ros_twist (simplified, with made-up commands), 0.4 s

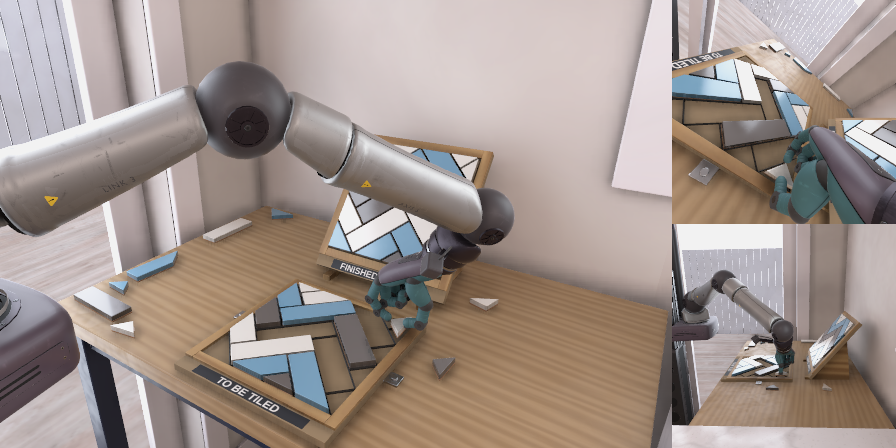R 473 -384 29, 0 0 -100, 17 99 0, 11, tips 17 28 107, 18 63 108, 6 44 66, -10 42 59, -22 40 54. Base. Camera -192 -581 501, 84 38 -40, 41 -91 0

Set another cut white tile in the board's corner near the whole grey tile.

twist: {linear: {x: 0.000, y: -0.001, z: -0.011}, angular: {x: 0.00, y: 0.00, z: 0.00}}
gripper: {position: 0.000}
thumb: {thumb_x: 0.000, thumb_y: 0.000, thumb_z: 0.000}
index: {index_x: 0.000, index_y: 0.000, index_z: 0.000}
middle: {middle_x: 0.000, middle_y: 0.000, middle_z: 0.000}
ring: {ring_x: 0.000, ring_y: 0.000, ring_z: 0.000}
little: {little_x: 0.000, little_y: 0.000, little_z: 0.000}
cmd_vel: {linear: {x: 0.000, y: 0.000}, angular: {z: 0.000}}
